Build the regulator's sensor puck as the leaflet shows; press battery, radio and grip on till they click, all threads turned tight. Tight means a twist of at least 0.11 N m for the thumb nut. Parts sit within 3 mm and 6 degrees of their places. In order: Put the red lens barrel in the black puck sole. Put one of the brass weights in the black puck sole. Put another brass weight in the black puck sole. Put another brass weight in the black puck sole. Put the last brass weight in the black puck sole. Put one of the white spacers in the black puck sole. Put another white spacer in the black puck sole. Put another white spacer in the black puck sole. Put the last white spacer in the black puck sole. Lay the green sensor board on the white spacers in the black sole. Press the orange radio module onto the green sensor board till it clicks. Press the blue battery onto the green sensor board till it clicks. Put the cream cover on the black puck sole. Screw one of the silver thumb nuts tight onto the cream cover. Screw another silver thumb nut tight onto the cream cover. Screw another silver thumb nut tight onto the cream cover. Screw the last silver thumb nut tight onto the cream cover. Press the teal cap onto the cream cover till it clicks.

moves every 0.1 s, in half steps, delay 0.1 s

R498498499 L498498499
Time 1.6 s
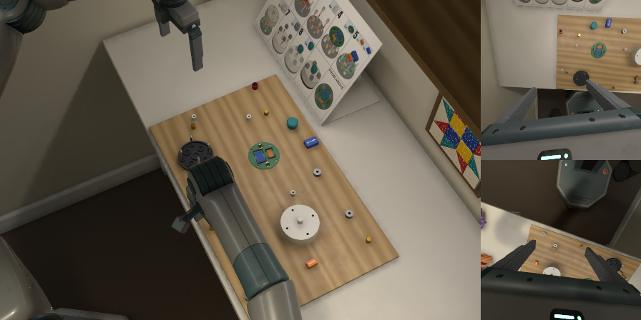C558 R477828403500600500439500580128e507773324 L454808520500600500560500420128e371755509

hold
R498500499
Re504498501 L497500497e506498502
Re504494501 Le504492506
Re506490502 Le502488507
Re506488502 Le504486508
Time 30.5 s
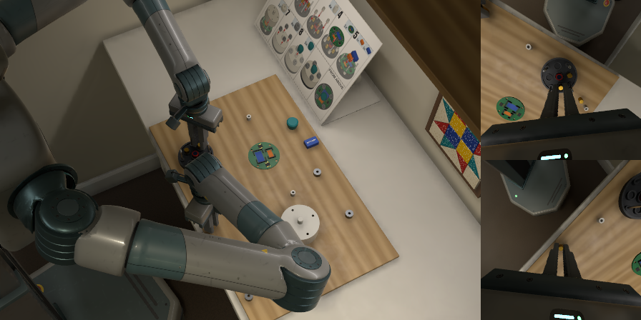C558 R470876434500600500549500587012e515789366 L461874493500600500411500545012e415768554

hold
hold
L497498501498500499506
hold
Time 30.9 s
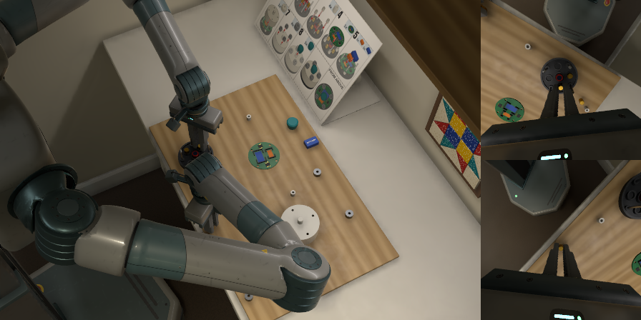C558 R470876434500600500549500587012e515789366 L462875493500600500411500545012e416769553

hold
hold
hold
hold
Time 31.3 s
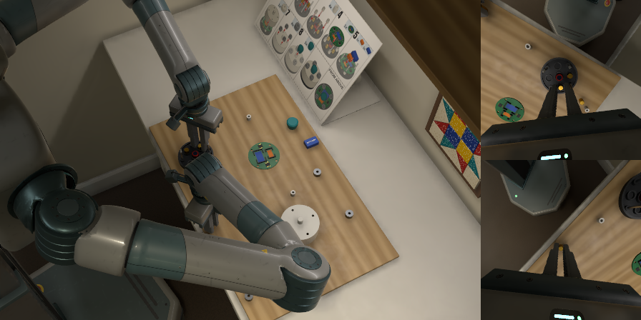C558 R470876434500600500549500587012e515789366 L462875494500600499411500545018e415769554

R498496499 L496496499
R498484499 L496486499
R497466501 L496468499
R497442507 L497446501
R494426515e512452524 L497428501
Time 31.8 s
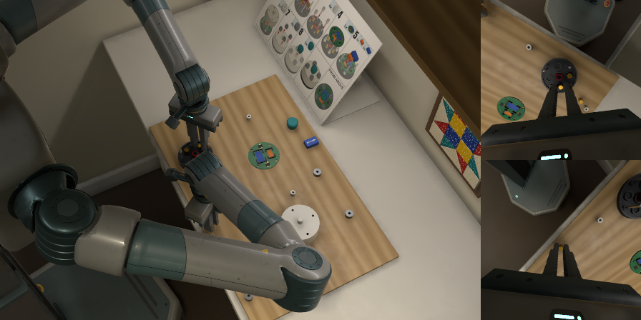C558 R470873434500600500549500587012e516788366 L461872493500600500411500545018e415768554

R493424531e514452542 L497426501
R492432550498498499500 L499436504
R490456571 L509460516
R489476588 L525478535500500500511
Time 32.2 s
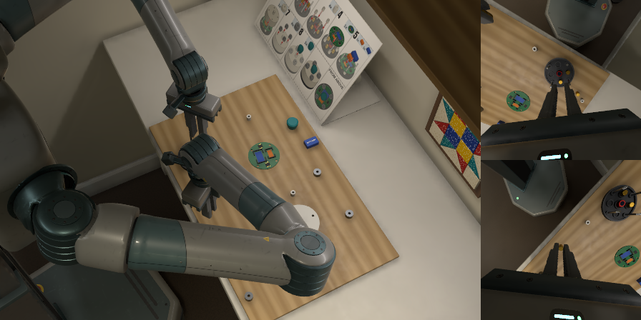C558 R469862439500600500548500588012e518781371 L461861494500600500411500545018e414761556

R487492604500498500500 L545494562500502500500e490498509
R485498614 L559498582500504500500e490502509
R485498620 L569498594e490506509
R485498620502498501500 L571498597501504498500e493510506
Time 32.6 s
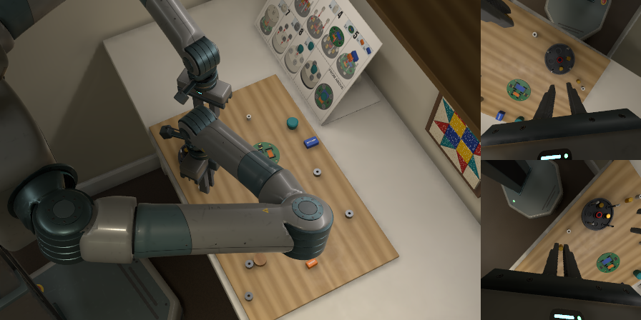C558 R467860456500600499547501588012e518781388 L469860503500600499412500547029e412759557

R485496614 L562498585
R486498606 L549498568
R487496591501498498500 L530498541501502498500
R490498573
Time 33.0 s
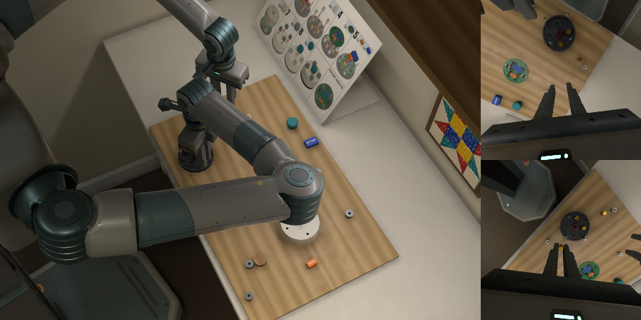C558 R465860475499600499547501588012e515782406 L479860517500600499412500548029e411761558

R494498551
R494498532
R496498518502500501500
hold
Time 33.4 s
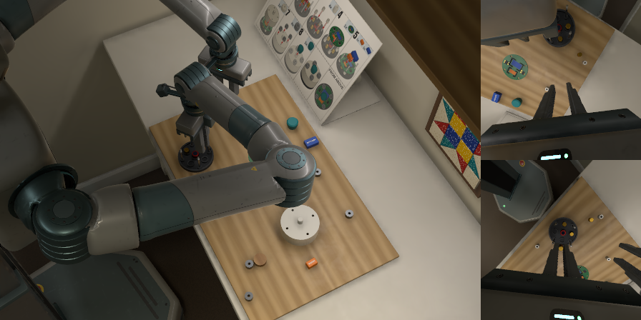C558 R464860484500600499546501589012e513782416 L480860519500600499412501548029e411761558

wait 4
R499498497 L499496497
R500498496 L500496496
hold
L499498497
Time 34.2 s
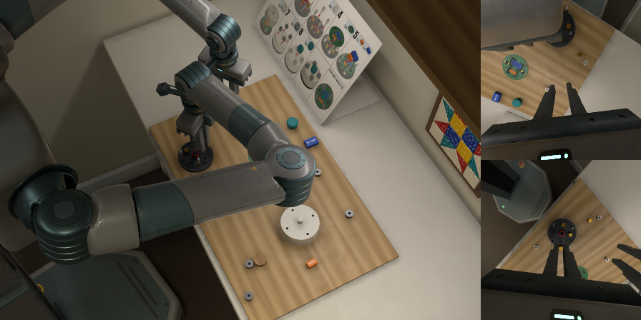C558 R464860484500600500546500589012e512782416 L480860519501600500412501548029e411761558

hold
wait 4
R498508499
R498518499
R498536499
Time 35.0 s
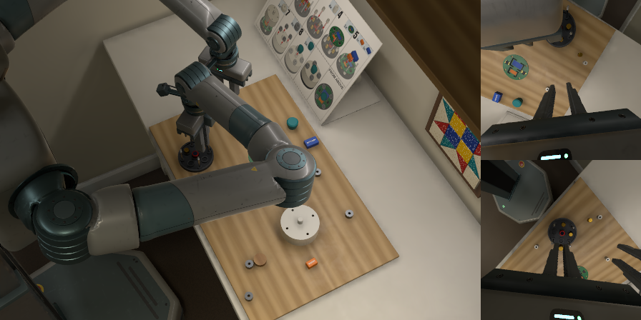C558 R464860484500600500546500589012e512782416 L480860518501600500412501548029e411761558

R498548499e493526502
R498556499e494528500
R498554499
R498546499
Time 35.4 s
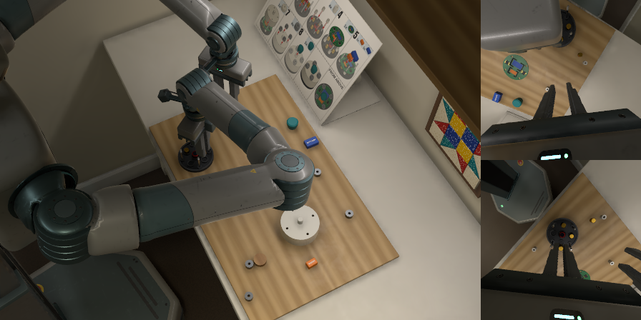C558 R464868484500600499546501589012e512786416 L480860518501600500412501548029e411761558

R498534499
R498522499
R498512499
hold
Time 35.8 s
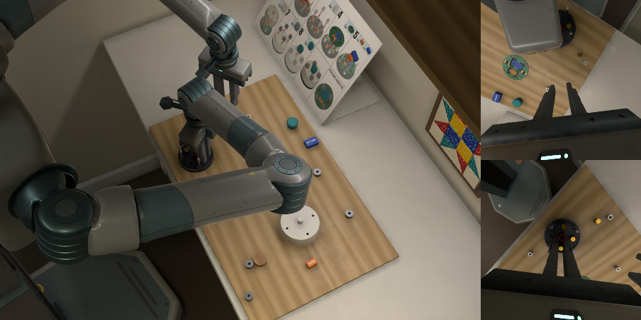C558 R464874484500600500546500589012e511790416 L480860518501600500412501548029e411761558

hold
hold
R498500499500500500506
hold
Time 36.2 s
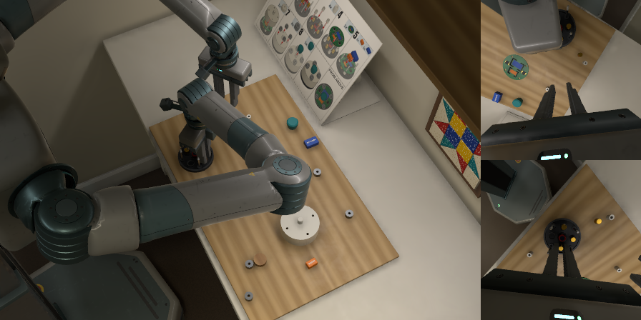C558 R464875484500600500546500589012e511790416 L480860518501600500412501548029e411761558

R498496499
R498486499
R499472497
R499452497
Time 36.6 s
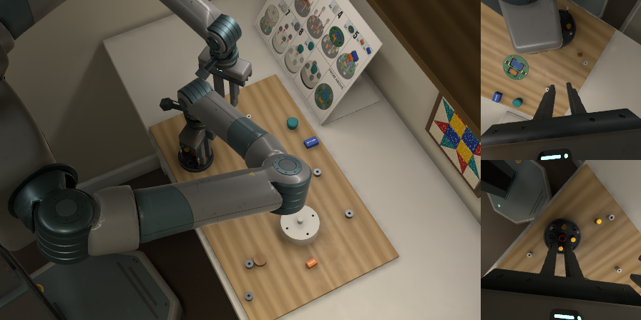C558 R464875484500600500546500589018e511790416 L480860518501600500412501548029e411761558

R498438499
R499436502
R498446499
R504464495
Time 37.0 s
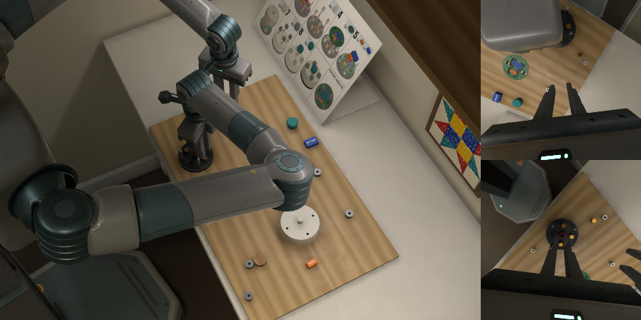C558 R464867484500600500546500589018e512785416 L480860518501600500412501548029e411761558

R512480492500502500510
R527492485500504500500
R544498478500508500500 L496500499
R565500469500512500500 L481502493
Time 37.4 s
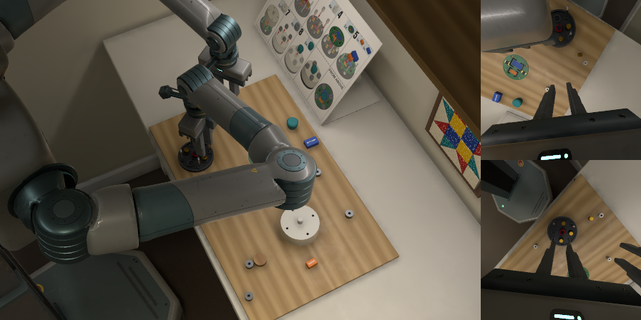C558 R466862483500600500547500588028e513782414 L480860518501600500412501548029e411761558

R581500460500514500500 L464510487
R595498452500516500500 L437520479
R605498447501518498500 L418532474
R610500445501520498500 L402540470e469514525
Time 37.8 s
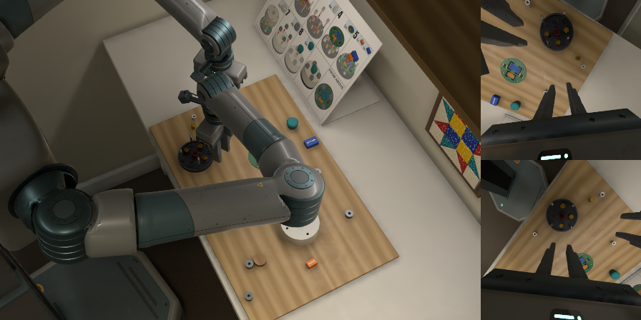C558 R478862478500600500553500585028e516781403 L476861517501600500413501548029e409761559

R612504446501520498500e511486419 L400542469
R612510446500520500500 L412534473
R612516446500520500500 L431524479499500502500
R607524448500520500500 L457512488
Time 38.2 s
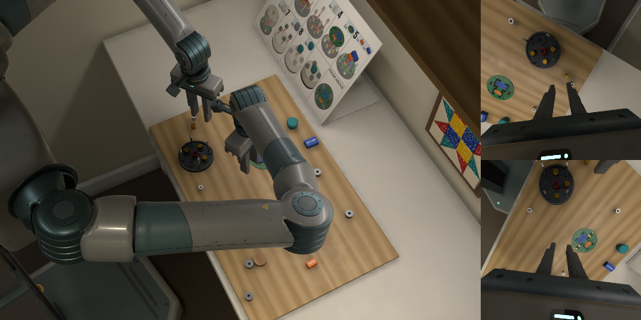C558 R497863469500600500562500578028e518779389 L461868512501600500412501548029e404763564

R597528451500518500500 L477506493
R584528459501516498500
R568526466499512497500
R547520477499508497500
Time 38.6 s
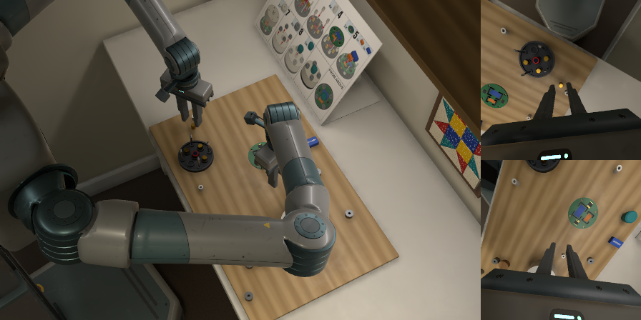C558 R514867461499600500570500571028e518780378 L456870510500600500412500548029e402764565

R529512485
R514504492500504500500
R506500496
hold
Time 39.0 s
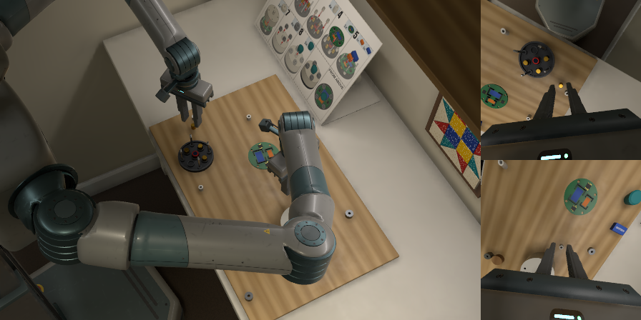C558 R521870458500600500573500569028e518781376 L456870510500600500412500548029e402764565

R498498499501500498500
hold
hold
hold
